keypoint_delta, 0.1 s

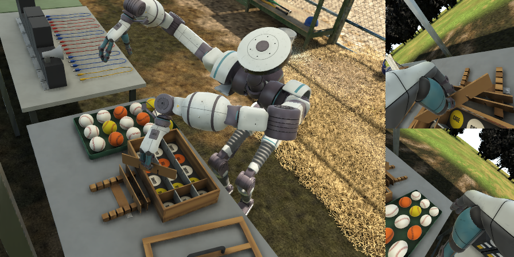R -288 827 1487, 0 100 -1, -76 -1 -65, 119, tips 21 -14 152, 30 130 154, 6 130 155. L -70 995 929, 0 100 -5, 30 5 95, 0, tips 21 -47 153, 33 -66 154, 9 -67 154. Base. Camera 1170, 7 65 76, 99 -11 0

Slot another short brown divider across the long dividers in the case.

R500500500t500500500i500500500m500500500 L520501510501500501507500500t501485495i498508497m499507497 B500500500
